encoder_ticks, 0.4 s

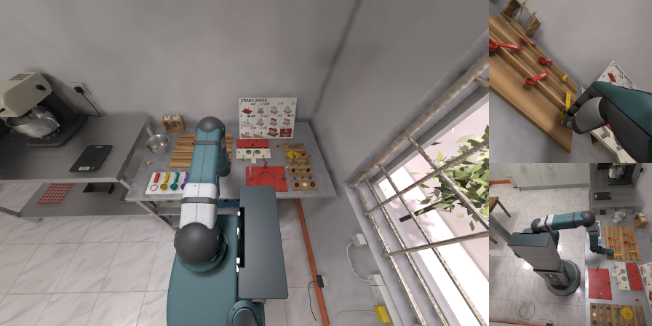R joints 91 71 103 -51 -1, 68 -584 31, -1 -34 -94, 0 -94 34, 0, tips 16 40 124, 17 50 125, 6 43 66. Torso joints 779. Base. Head -90 53. Camera -60 99 922, 0 -60 -80, -100 0 0
3080,2856,3220,1467,2037,0,16,40,124,17,50,125,6,43,66,779,0,0,2048,1023,2651

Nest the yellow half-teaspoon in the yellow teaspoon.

3080,2849,3226,1469,2037,0,18,52,120,19,39,121,6,43,65,779,0,0,2048,1023,2651
